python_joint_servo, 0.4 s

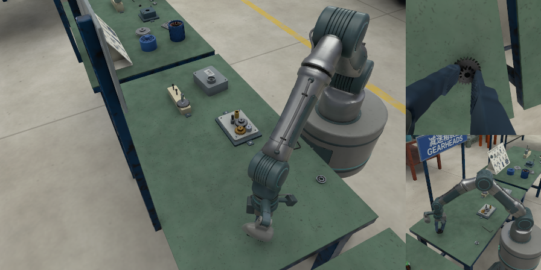R joints -8 39 91 6 43 58, 659 108 877, 12 9 -99, 80 58 15, 26. Torso joints 119. Base. Camera 1029 326 1717, -46 -53 -72, -71 70 -6
arm.servo_j([-0.142, 0.684, 1.580, 0.103, 0.742, 1.014])
arm.gripper.move(0.026)
torso.move(0.119)
base.move(0.000, 0.000, 0.000)

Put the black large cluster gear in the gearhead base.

arm.servo_j([-0.049, 0.532, 1.717, 0.140, 0.778, 0.837])
arm.gripper.move(0.017)
